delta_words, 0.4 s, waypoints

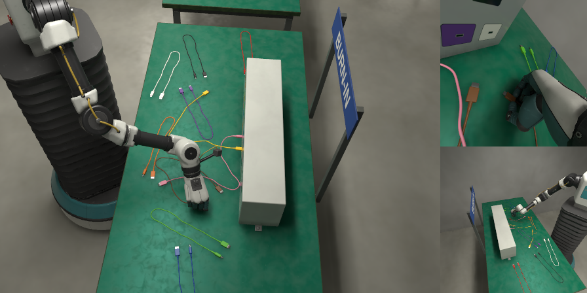R -26 1348 694, 0 100 0, 32 0 -95, 2, tips 17 34 107, 18 59 108, 6 43 74, -10 40 66, -21 39 60. Base. Camera 1344, 3 82 57, 100 -3 0

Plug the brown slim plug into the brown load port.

R left 2 down 4 away 1 tipaway 0 close 2t501502497i501497498m500500497r500500497l501500497 B500500500
